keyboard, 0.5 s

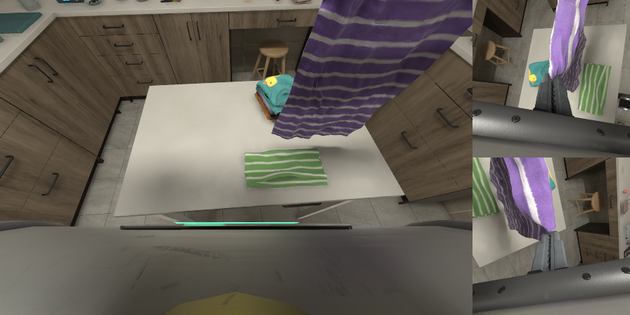R 353 22 286, -20 80 57, -4 -59 81, 2. L 130 22 277, 50 75 43, 5 48 -88, 3. Base. Head 0 62. Camera 1333, 0 88 47, 100 0 0

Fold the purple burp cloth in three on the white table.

R> a67 r1 w5 k1 x2 L> a70 r1 w4 k1 q3 j5 x2
